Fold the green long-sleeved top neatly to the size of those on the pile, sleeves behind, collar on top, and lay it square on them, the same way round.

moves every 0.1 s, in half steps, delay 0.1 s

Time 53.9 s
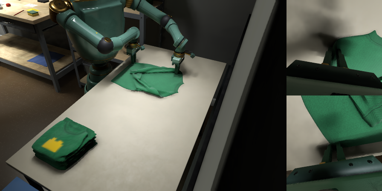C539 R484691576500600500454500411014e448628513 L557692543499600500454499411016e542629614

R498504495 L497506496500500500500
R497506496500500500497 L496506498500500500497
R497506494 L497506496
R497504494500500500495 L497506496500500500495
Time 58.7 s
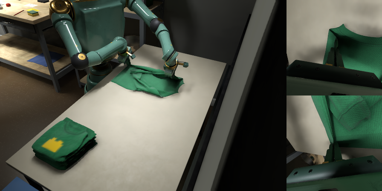C539 R476688564520590539459544420004e418637488 L547686522520590540459544420003e522620569

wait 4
R499498502
hold
R499498502
hold
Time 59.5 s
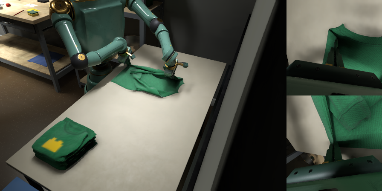C539 R476688564520590539459544420004e417638488 L547686522520590539459544420003e522620569

hold
R498500499 L498498499
R497502496 L497500496497502501500
R497502494 L496500495
R498502495498500499510 L497500496497500501510
R498500495498500499504 L497500496497500501506
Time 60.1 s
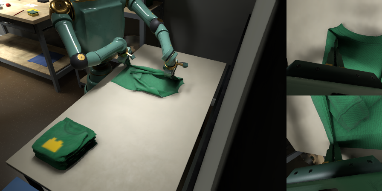C539 R476688563520590539459544420004e417638488 L547686521520590538458543420003e522620569

R498498495 L496500498
R498498495500500500505 L494500499499500502507
R498498495500500500514 L495498497499500502514
R498498495 L495498497
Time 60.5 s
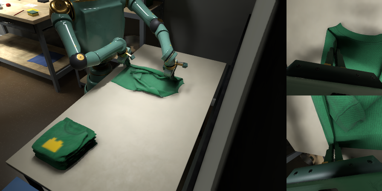C539 R475688562520590539459544420007e416637487 L546686520519591537458542419008e522620569

R497496494 L495498497497500501500
R496496491497500501500 L494498494495500502500
R496496491495500504504 L494494494494500503504
R494494490494500503500 L495492493494500503500
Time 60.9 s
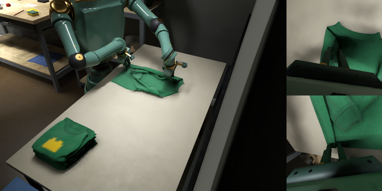C539 R475688561520590538459543420020e415637486 L545686519518592535457540419022e522620570

R494492490494500503500 L495490493494500503500
R494490490494500503500 L494486494494500503500
R495488493494500503503 L495482497492500502503
R497482494490500506500 L496478498487500502500
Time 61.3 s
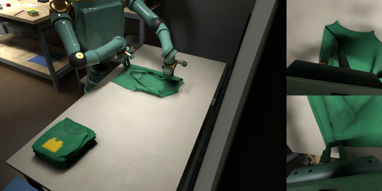C539 R474686558518592534457539418024e417634485 L544684518516594531456535417026e524620571

R497476494485500508500 L494474499484500505500
R498468492482500509500 L492466502484502505500
R499462493482500509503 L491462504482502504503
R500460491484500509500 L489458503482500504500
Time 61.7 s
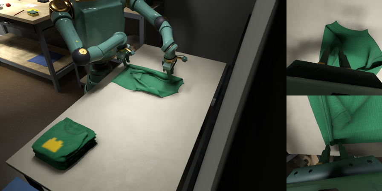C539 R473682557513596525456529415027e423628485 L543679518514597521455525414029e531619578

R499462493484498509500 L488460505484500505500
R502464492486498509500 L488464505486500504500
R504466493487500507500 L488466505487500502500
R504468493488500505500 L488468505490500502500
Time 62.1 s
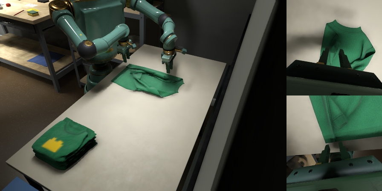C539 R474673555507599514455516412030e431619486 L540670519511599509454513412032e537618586

R506468492488500505500 L487468507490500502500
R507468490490500506500 L487470507490500502500
R509468491490500506500 L486470506490502502500
R509470491490500506500 L486470506492502502500
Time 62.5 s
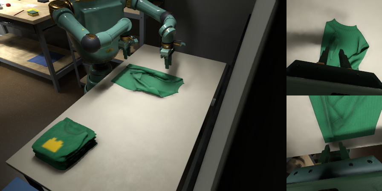C539 R475667553503600506454507411030e436611487 L538664520510599501454506411032e540616591

R509472491491500504500 L486472506492500502500
R506482494494500503500 L491484504
L495494502497500501500
hold
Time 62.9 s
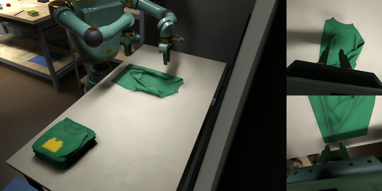C539 R477661551500600500454500411030e440605489 L535659521509599495454500411032e542614594

hold
B500499500
B503491500
B509478500
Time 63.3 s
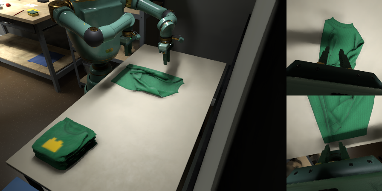C539 R477661551500600500454500411030e440605489 L535659521509599495454500411032e542614594

R496500495 B514464500
B517455500
B517454500
B515461500
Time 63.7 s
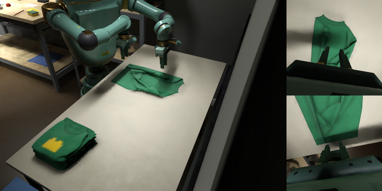C539 R470662538500600500454500411030e434605476 L529659508509599495454500411032e536615581

B510474500
hold
hold
hold
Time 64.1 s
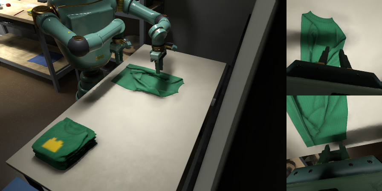C539 R465662527500600500454500411030e428605465 L523659496509599495454500411032e531614570

hold
hold
hold
hold
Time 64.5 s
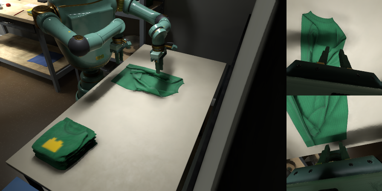C539 R465662527500600500454500411030e428605465 L523659497509599495454500411032e531614570

R493504496 L499504493
R488510489 L498510483502500501500
R483516484 L496516478
R482520486 L497518476501500503500
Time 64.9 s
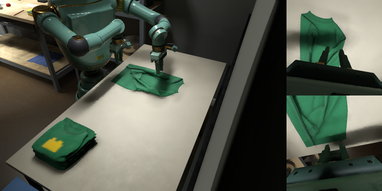C539 R464663526500600500454500411030e427606464 L523660495508600495454500411032e530615569

R482522486 L497520476
R482524483 L497522476501500503500
R479528484 L495526475501500503500
R481530485 L497530476501500503500
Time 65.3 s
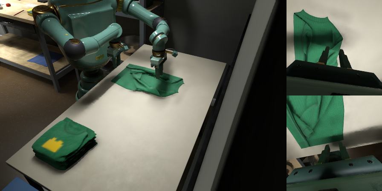C539 R460667523500600500454500411030e423608461 L523664490506600496454500411032e526617564

R484530487 L500532479501500503500
R486532488 L500532484501500503500
R489534492 L499532488501500503500
R491534495 L502532492501500503500
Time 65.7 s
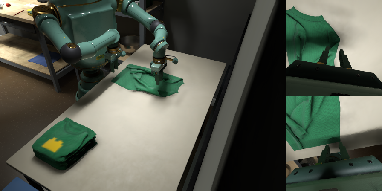C539 R457674520500600500454500411030e419612459 L522671486504600498454500411032e522620559

R495532497 L501532494501500503500
R495532497 L502532496501500503500
R495530497 L499532497
R496530500 L499528497502500501500
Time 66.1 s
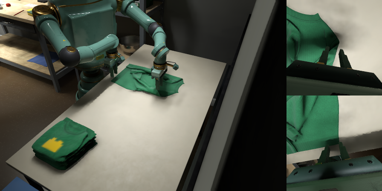C539 R455681519500600500454500411030e417616459 L523678484501600499454500411032e519622557

R497526501 L500524500
R498520499 L502520501
L500512500499500502500
R500502500
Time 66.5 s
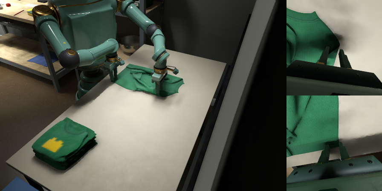C539 R454687519500600500454500411030e416619459 L523684484501600500454500411032e517625556

R499500502
R499500502
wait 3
R499498497 L498500499
hold
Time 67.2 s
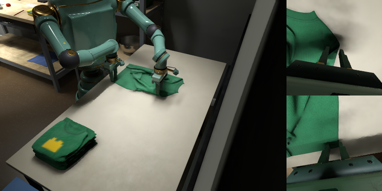C539 R454687519500600500454500411030e416620460 L523684484500600500454500411032e517625556

L498498499
hold
hold
R499502502 L499504502
R499506502 L497508501
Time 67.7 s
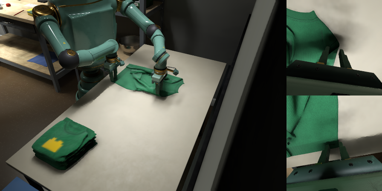C539 R454687519500600500454500411030e415619459 L523684483500600500454500411032e517625556

R499508502 L497512501
R499508502 L498512499
R499508502 L497514501
R501508503 L497514501
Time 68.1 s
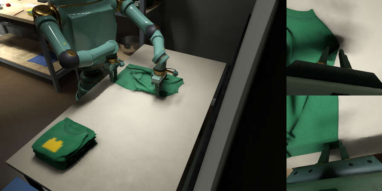C539 R454689519500600500454500411030e415620460 L522687483500600500454500411032e516626555

R501506503 L499512502
R499506502 L500510500
hold
hold
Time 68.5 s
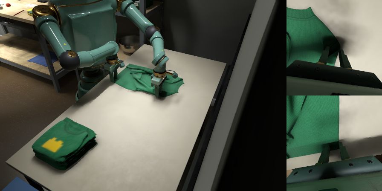C539 R454690519500600500454500411030e415621460 L522690483500600500454500411032e515627555

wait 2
R499502502 L499502502
R499504502 L499506502
R499504502 L499506502
R500504500 L498506499
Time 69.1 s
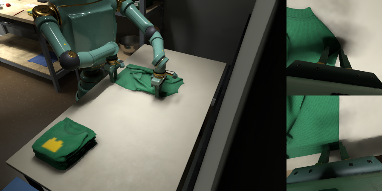C539 R454691519500600500454500411030e415622460 L522690484500600500454500411032e515627555

R500506500 L498506499
R499504502500500500495 L500506500500500500495
L501506503
R501506503498500499495 L502506505500500500494
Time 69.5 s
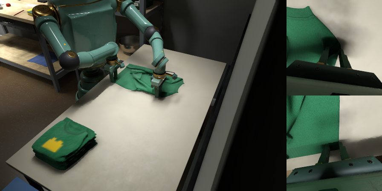C539 R454691519500600500454500411025e415622460 L522691483500600500454500411026e515627555

R502506505
R502504505500500500495 L502504505500500500495
R502504505 L503504506
R501504503500500500495 L503506506500500500495
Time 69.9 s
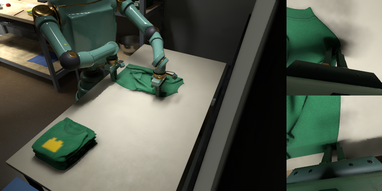C539 R455691520501600500454500411015e416622461 L522692484500600500454500411015e515628555

R502506505 L503506506
R502506505499500502497 L503506506500500500497
R502504505 L505506507
R503504504 L503506506500500500495
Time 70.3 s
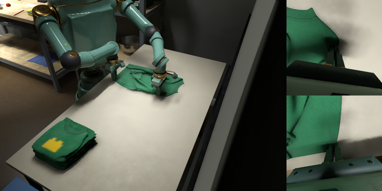C539 R455691521500600500454500411006e417622462 L523692485500600500454500411005e516628556

R503506504 L502506508
R502506505 L502506508
hold
R499504502
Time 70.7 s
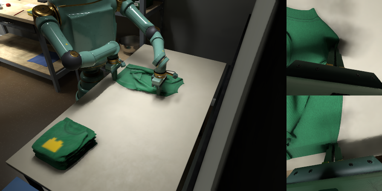C539 R456691522500600500454500411006e417622462 L523692486500600500454500411002e516628558

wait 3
R500506500500500500500
hold
hold
R499500502497500501500 L503500504
R499496502496500503500 L503494504497500501500
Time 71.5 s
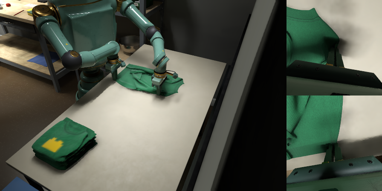C539 R456691522500600500454500411006e417622462 L523692486500600500454500411002e516628558

R500492504495500502500 L504488505496498503500
R500488504494500503500 L504484505495498504500
R499484506494500503500 L503482504494500503500
R499484506493500505495 L503482506494500503500
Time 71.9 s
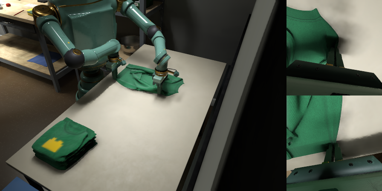C539 R456689523498600496454496411006e420621464 L524689487498600497455496411002e518628560

R501484507491500504500 L505480507492500502500
R502484510491500504500 L506478510491500504500
R502484513491500504500 L506480510491500504500
R504486514490500506500 L507484513490500506500
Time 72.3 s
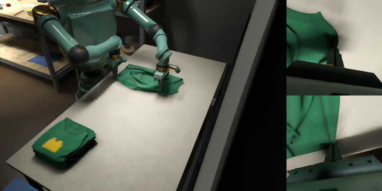C539 R456686524495599490454489412004e425618467 L525685488496600491455490411002e522628565

R504490514488500505500 L509486514490500506500
R504492514488500505500 L510490515490500506500
R504492514488500505500 L510492515487500507500
R504494514490500506500 L509494516487502507500
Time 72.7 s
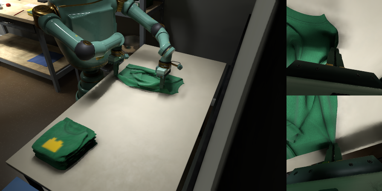C539 R457684527491598482455480413004e431614472 L527682491492598484456482412002e525628571

R506498514490500506500 L510498519487500507500
R504502514490500506500 L510500519488500505500
R504504514488500505500 L510502519488500505500
R504504514488500505500 L510502519488500505500
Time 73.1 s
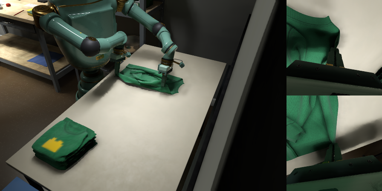C539 R458684530487596475456472415004e437613479 L529682495487596475456472415002e527630579

R504506514491500504500 L510504519490500506500
R505508512491500504500 L509506516490500506500
R506510510491500504500 L507508513490500506500
R504510509491500504500 L508508511491500504500
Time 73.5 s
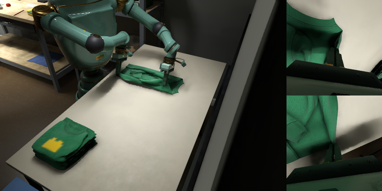C539 R460685532484593468457464417004e441612486 L532683498483593468458464417002e528632586

R502510508494500503500 L506508510492500502500
R501512507495500502500 L504510509492500502500
R500512504496500503500 L502510508494500503500
R501510503496500503500 L502510505496500503500
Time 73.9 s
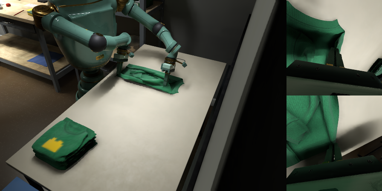C539 R460688534481591463458459419004e443613491 L533685500481591462459458419002e527634591

hold
hold
L499498502
hold
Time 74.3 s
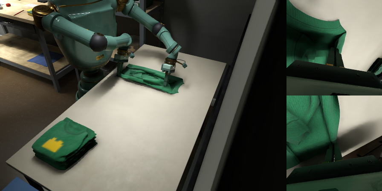C539 R461689534480591462458458420004e443614493 L533686501480590462459457420002e527635592

R499500502
L500500500
L500500500497500501500
R499500502501500498500 L501498503
R501498503 L500498504497500501500
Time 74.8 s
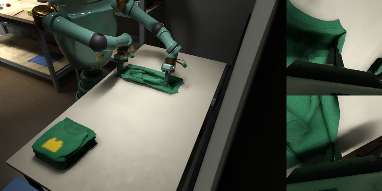C539 R460689534480591462458458420004e443614493 L533686501480590461459456420002e527635592

R501498503503500499510 L500498504497502501510
R503498504503500499504 L500500504497502501506
R503498504503500499507 L501500507498500499508
R504498505504500497500 L499498506500500500500
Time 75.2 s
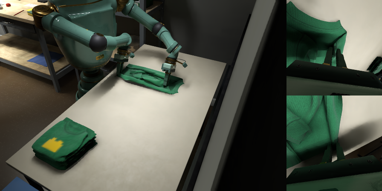C539 R461689534481591464458459419008e443614492 L533686502479589460459454421007e527635594

R503498506504500497513 L501498507500500500514
R502498505 L501500507
R503498506503500499515 L502500508
R505496507505500498500 L502498508503500499500
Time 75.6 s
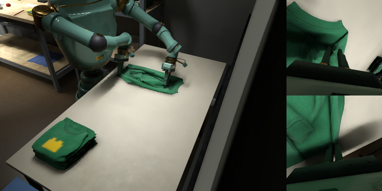C539 R462688535483592466457462418008e443614492 L533686503479589459459454421022e527635596

R505496507509500496500 L502496510505500498504
R506494510510500494500 L502494510506500497500
R505492512510500494504 L503490511506500497500
R505490512509500496500 L503488511506500497500
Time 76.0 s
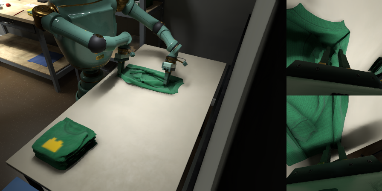C539 R463688537485594471456467416022e442614491 L534686505481590462458457420026e528634596

R504490509509500496500 L502486513508500498503
R503484506512500495500 L501482512510500494500
R503478504513500493503 L501476512513498489500
R504470500514500491500 L498468512514498487500
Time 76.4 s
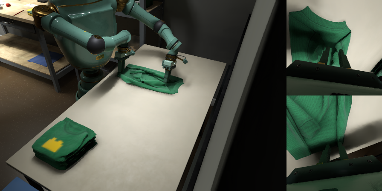C539 R464685539488597478456475414026e441615488 L535683507483593467457463418029e529632596

R504462500514500491500 L495458513516498488500
R505460498514500494500 L494456515516498488500
R505462498514500494500 L494456515516500488503
R504466497512500495500 L492458516514500491500
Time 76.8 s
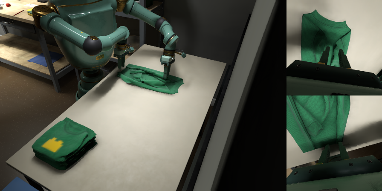C539 R465678539494599488454486412029e438613481 L534675510493597477455476414029e532626595

R502468496506500497500 L491462518511500492500
R504470493504500497500 L487464520508500493500
R504472493504500497500e492494485 L484464521508500493500
R501474489504500497500 L483464523508500493500
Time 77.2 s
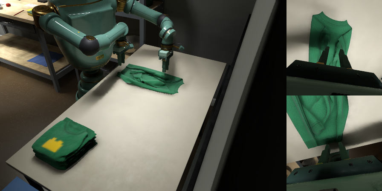C539 R466671538497600494454493411029e436610477 L533667514500599485454486412032e534621594

R500474487505500498500 L483466523507500495500
R500476487 L480466525507500495500
R501476485504500497500 L478468529507498495500
R501478485504500497500 L475468530508498493500
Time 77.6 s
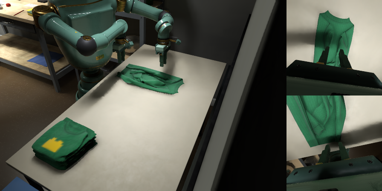C539 R467666535499600497454497411029e434609473 L529660519505599490454493412032e536615596

R500480482504500497500 L475468530508500493500
R500486487503500499500 L482478522
L493490510503500499500
hold
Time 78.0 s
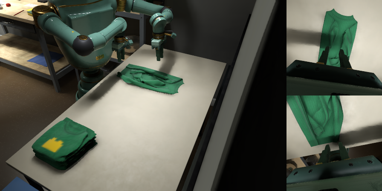C539 R467662532500600500454500411029e432607469 L525654525509599494454499411032e538610597

hold
R500504496499500497500 L494504494503500504500
R503508490498500495500 L488508489503500506500
R505512487497500494500 L486514484504500509500
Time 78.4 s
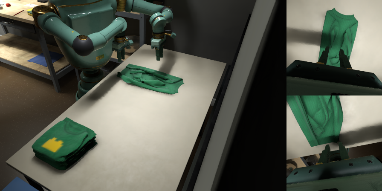C539 R467662532501600500454500411029e431607469 L525654525509600495454500411032e538610596

R508514486495500493500 L486516484505500512500
R509516482496500491500 L484518483507500513500
R508516481496500491500 L483520480507500513500
R509520480495500488500 L483522477506500514500
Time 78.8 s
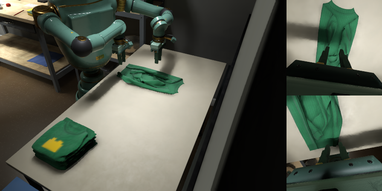C539 R469665529506600497454500411029e430608467 L522658521501600500454500411032e537611591

R510522481493500487500 L480524478508500515497
R513522480493500487500e491500491 L480526478508500515500
R513522480493498487497e495490493 L482526479508500515500
R513522480493500487500e495492493 L482528479507500517500
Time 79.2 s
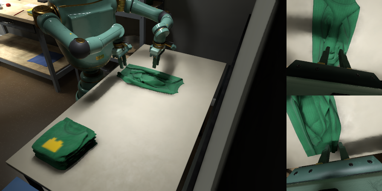C539 R471670524514599493454500411029e428609466 L518663516490599505454500411029e535614584

R513524480495500488500e497492494 L482528479508500515500
R513524480496500491500e498492495 L483530477507500513500
R512524482497500494500e497498496 L486530479504500509500
R510524485498500495500e495506497 L487530482503500506500
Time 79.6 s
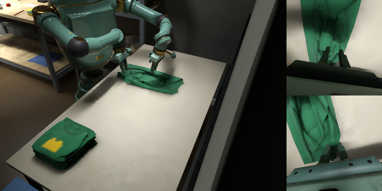C539 R474675520522597488454500411026e427607464 L514669512479597511454500411029e532617577

R509524487e496502498 L489528483503500504500
R509522487497500496500e500498500 L489528483501500503500
R509520487497500496500e502498501 L491528484501500503500
R508518489e500502500 L490526488501500503500
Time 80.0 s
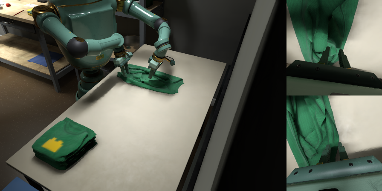C539 R476680516525596487454500411026e427607464 L512675508475596513454500411029e529621573

R507518490499500497500 L492522489501500503500
R506516492 L494520490
R506512494499500497500 L493518492
R505506496 L496510495500500500500
